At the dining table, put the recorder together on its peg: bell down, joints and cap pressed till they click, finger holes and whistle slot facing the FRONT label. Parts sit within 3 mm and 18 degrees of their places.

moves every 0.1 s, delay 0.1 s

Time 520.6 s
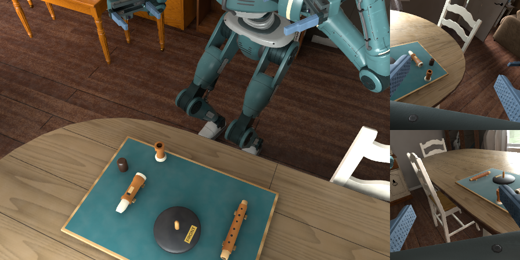C552 R460652470560508421421493439110e458692566 L545607414407529476472489595110e632657418

hold
B502498501
B508493503
B517486507
B525480510
B531475513
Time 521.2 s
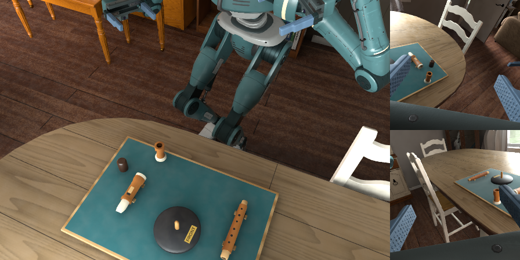C552 R455652468561508421422493438110e453692564 L541607413408528475470489595110e628657418

B536471515
B539468516
B541466517
B541467517
B539469516
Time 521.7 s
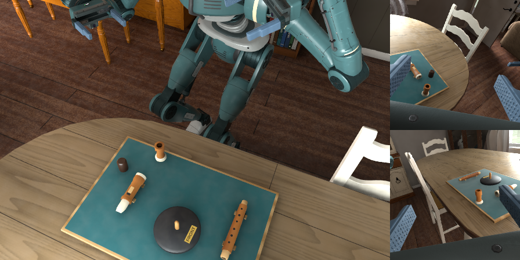C552 R432652458566508425425493434110e426692554 L521607408409529469465489593110e609657418

B534472514
B528476512
B522482509
B515488506
hold
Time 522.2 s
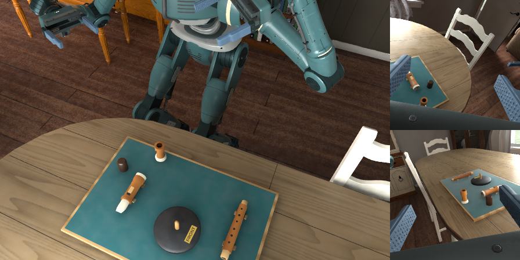C552 R414652449569508428429493430110e402692544 L505607403411529465461489591110e592657417

hold
hold
hold
hold
hold
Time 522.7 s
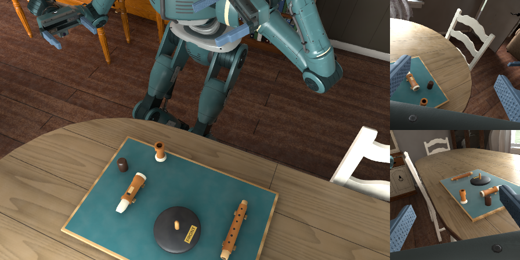C552 R414652448569508428429493430110e400692543 L505607402411529465460489591110e590657417

hold
L498503500500505497460
L496509499500511494460
L492518495499514492460
L488528491499514491460
L485537488499514491500
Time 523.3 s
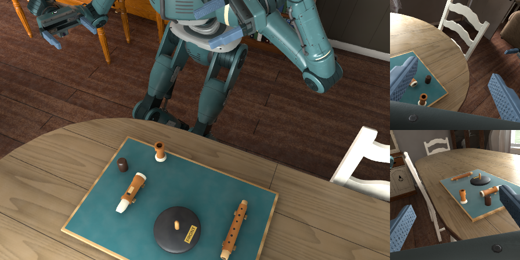C552 R414652448569508428429493430110e400692543 L503611402409535477472492596088e590657417

L484543486499514492500
L484547485500512493500
L485548484499510493500
L486549485499509494500
L488548485499508495500
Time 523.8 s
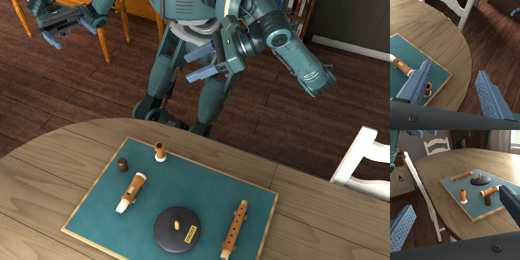C552 R414652448569508428429493430110e400692543 L494635394412548498495496600057e588663418

L489549485499508495500
L490549486499507495500
L490549487499507496500
L491549488499507496500
L492549488499506496500
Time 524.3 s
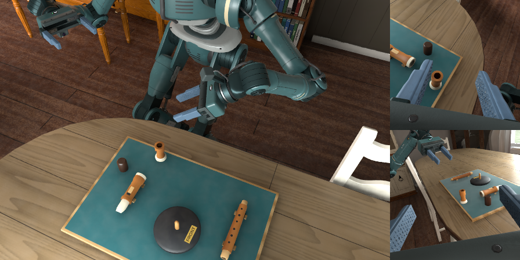C552 R414652448569508428429493430110e400692543 L487662387417555510511498599057e584670420

L492550489499506496500
L491549491498507496500
L491545493498507496500e483514499
L490533497498505497500
L491520500499503498500
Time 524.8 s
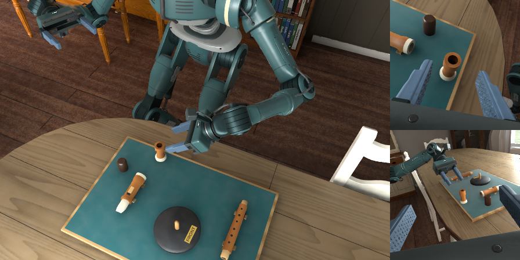C552 R414652448569508428429493430110e400692543 L482688381423561519523499597057e577677420

L495508501
hold
L500500500
hold
L499501500
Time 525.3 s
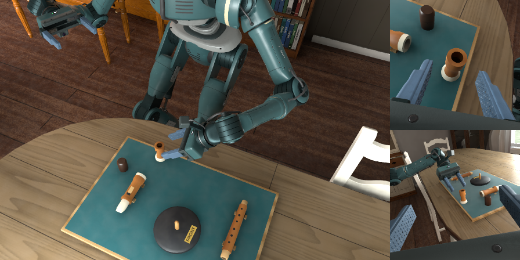C552 R414652448569508428429493430110e400692543 L480693382425563520526500597057e574678420

L493503502
L486507503
L483510504
L484512504500500500485
L488511503
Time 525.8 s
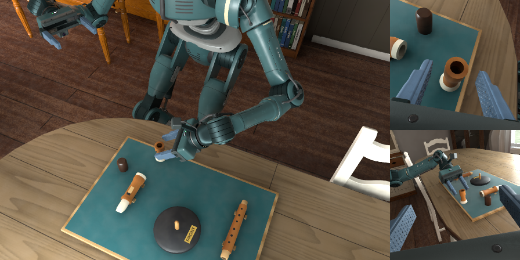C552 R414652448569508428429493430110e400692543 L474697383425563521526500597057e571680419

L491508502
hold
hold
hold
L500500500500500500460
L500500500500500500460
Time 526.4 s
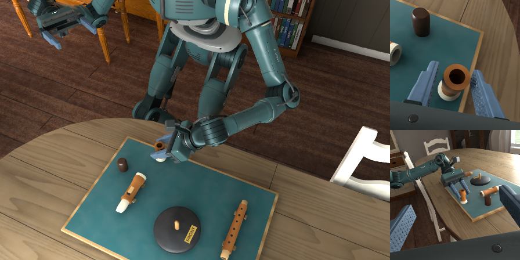C552 R414652448569508428429493430110e400692543 L471699384425563521526500597042e568682419

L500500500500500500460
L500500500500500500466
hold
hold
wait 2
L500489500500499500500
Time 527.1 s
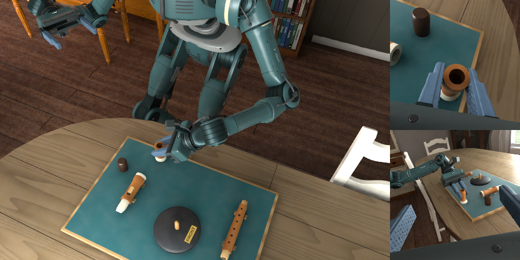C552 R414652448569508428429493430110e400692543 L471699384425563521526500597028e568682419

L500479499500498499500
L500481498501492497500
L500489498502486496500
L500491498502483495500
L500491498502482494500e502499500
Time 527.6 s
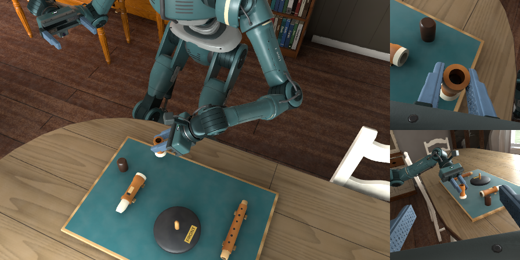C552 R414652448569508428429493430110e400692543 L471692383425565513514497599029e570680418

L500491498502482494500
L501491498501482494500
L501491498501482494500
L501491497501482494500
L501491498501483493500
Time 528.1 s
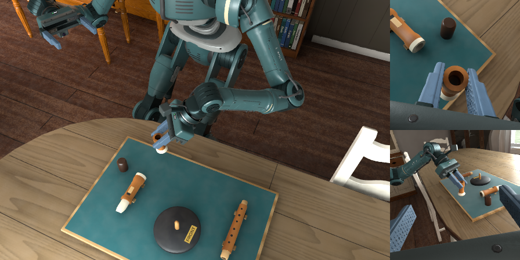C552 R414652448569508428429493430110e400692543 L471687382433574490480495598027e570678416

L501490498500482493500
L501491498500482494500
L502492498500482494500
L502491497499482493500
L502491497498483493500
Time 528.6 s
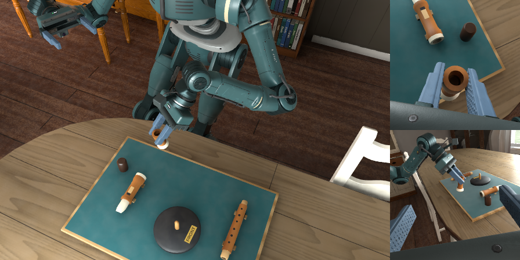C552 R414652448569508428429493430110e400692543 L472683381449581471449499586027e562677412

L502491497498483493500e481491486
L502491496499483494500e485482482
L503491495498482494500e487477480
L504491495498482493500e487476481
L504491494497483493500e485476483
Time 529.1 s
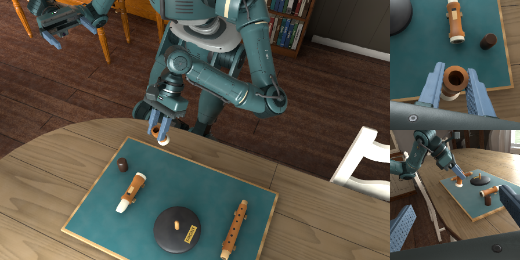C552 R414652448569508428429493430110e400692543 L473678379472585455424509564027e553671403

L504492493497483494500e484477485
L504493492497483494500e486472484
L504493492497483494500e491460482
L505493490496483494500e491453483
L506493488495483494500e490454487
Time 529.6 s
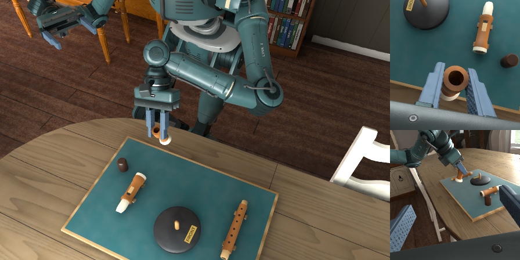C552 R414652448569508428429493430110e400692543 L475674375499583445410523536027e545654394

L507494487495483494500e487458491
L506494486495483495500e485463494
L507496484495483495500e486466496
L507496483494483495500e485472498
Re501499499 L508497481493483496500e485479500
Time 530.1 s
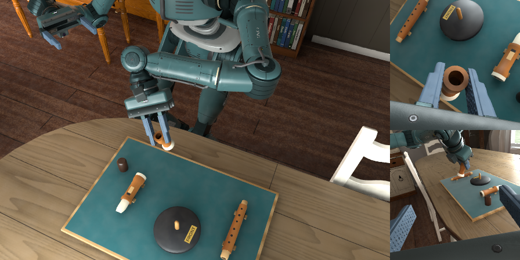C552 R414652448569508428429493430110e400692543 L478671367527576441406535503027e538632389

L508498478493484496500e484483501
Re500500501 L508500476493484497500e485489501
L509501474492484498500e484491501
Re501498501 L510503472491484498500e483488502
L510506470491484499500e480490503
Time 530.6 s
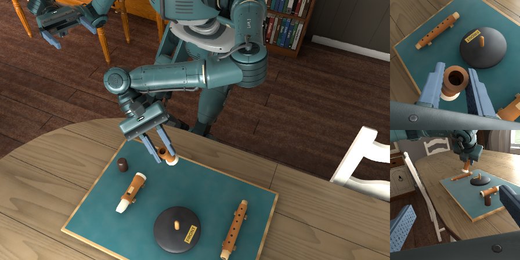C552 R414651448569508428429493430110e400691543 L482670355550566444414539468027e530624390

L510506467491484501500e482492504
L511506467490485503500e481497503
L511508467490485504500e482506503
L510510468490486505500e482511503
L509512470490487507500e486516503
